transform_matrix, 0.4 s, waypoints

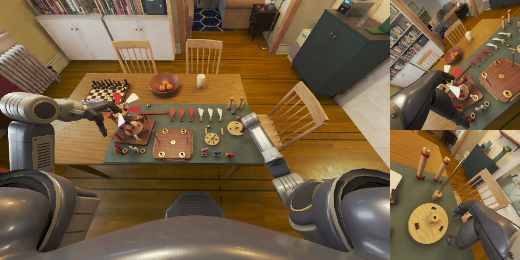R 553 -322 83, 0 0 -100, 76 -65 0, 46, tips 15 16 124, 24 78 125, 6 77 125, -10 40 66, -22 39 60. L 413 340 350, 0 0 -100, -99 17 0, 96, tips 15 12 123, 21 -106 124, 4 -106 125, -13 -107 122, -28 -104 102. Base. Head 0 58. Camera 102 0 784, 53 0 -85, 0 -100 0
right matrix: 0.651 0.759 0.003 0.553 0.759 -0.651 0.003 -0.322 0.004 0.001 -1.000 0.083; gripper: 0.046; thumb: 0.015 0.016 0.124; index: 0.024 0.078 0.125; middle: 0.006 0.077 0.125; ring: -0.010 0.040 0.066; little: -0.022 0.039 0.060
left matrix: -0.169 -0.986 0.002 0.413 -0.986 0.169 -0.001 0.340 0.001 -0.002 -1.000 0.350; gripper: 0.096; thumb: 0.015 0.012 0.123; index: 0.021 -0.106 0.124; middle: 0.004 -0.106 0.125; ring: -0.013 -0.107 0.122; little: -0.028 -0.104 0.102
base: 0.000 0.000 0.000
head: -0.001 1.012

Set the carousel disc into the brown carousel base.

right matrix: 0.651 0.759 -0.005 0.576 0.759 -0.651 0.002 -0.295 -0.002 -0.006 -1.000 0.096; index: 0.024 0.077 0.126; little: -0.021 0.039 0.059
